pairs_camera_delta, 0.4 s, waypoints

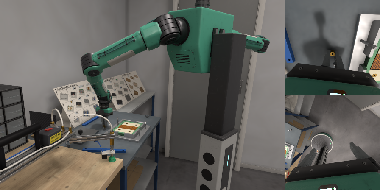R 515 -282 1591, -2 97 23, 93 -6 36, 110. L -264 204 1381, -2 97 23, 89 12 -44, 14. Base. Camera 550, 2 -97 -24

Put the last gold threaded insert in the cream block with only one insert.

R: position x=+0 y=+0 z=+0 rotation rx=+0.1 ry=+0.0 rz=+0.0 | L: position x=+7 y=-51 z=-13 rotation rx=+0.2 ry=-3.1 rz=-0.6 grip=-14 | base forward=+0 left=+0 turn_left=+0.0
